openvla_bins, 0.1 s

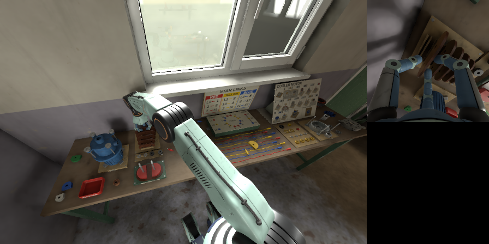R -264 36 824, -3 59 81, 24 79 -56, 29, tips 0 -23 147, 20 11 147, -19 11 147. Base. Head -26 46. Camera 1427, 0 -70 -72

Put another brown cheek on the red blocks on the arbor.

128 128 128 128 128 128 33 128 128 128 128 128 128 128 128 128 128 128 128 128 128
